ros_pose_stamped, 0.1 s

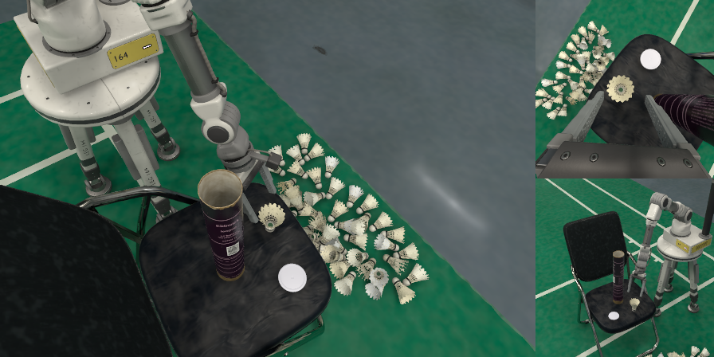R 547 152 547, 36 16 -92, 42 -91 0, 76. Camera 844 -98 1280, -40 35 -85, 60 80 5
pose: {position: {x: 0.5471, y: 0.1522, z: 0.5475}, orientation: {x: -0.957, y: -0.209, z: -0.196, w: 0.043}}
gripper: {position: 0.0760}

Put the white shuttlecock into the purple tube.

pose: {position: {x: 0.5468, y: 0.1521, z: 0.5476}, orientation: {x: -0.957, y: -0.210, z: -0.196, w: 0.043}}
